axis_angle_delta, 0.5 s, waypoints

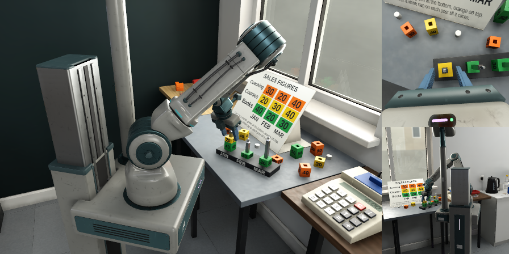R 226 456 851, 19 37 -91, 87 -50 -2, 52. Base. Camera 342 -651 1414, -22 87 -43, 97 25 0

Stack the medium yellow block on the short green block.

position: 3.3 -1.5 7.1; rotation: 0.01 -0.04 -1.00 12.8
base: 0.0 0.0 0.1
